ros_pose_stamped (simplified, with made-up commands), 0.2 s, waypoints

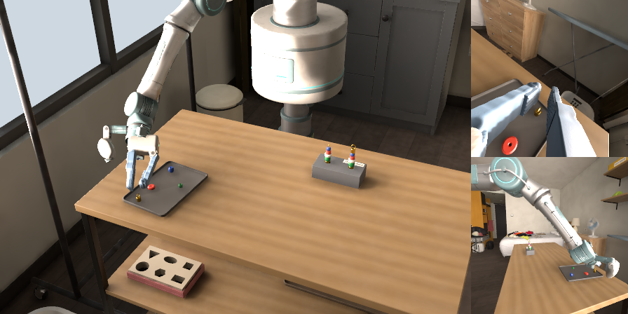R 879 -5 64, 73 48 -48, 57 -82 5, 17. Base. Camera 1719 968 989, -67 -49 -56, -58 82 -3
pose: {position: {x: 0.8791, y: -0.0052, z: 0.0643}, orientation: {x: -0.815, y: -0.272, z: -0.494, w: 0.132}}
gripper: {position: 0.0169}
base: {forward: 0.0000, left: 0.0000, turn_left: 0.000}

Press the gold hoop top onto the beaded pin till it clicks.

pose: {position: {x: 0.8790, y: -0.0055, z: 0.0643}, orientation: {x: -0.815, y: -0.271, z: -0.494, w: 0.132}}
base: {forward: 0.0007, left: -0.0004, turn_left: 0.000}
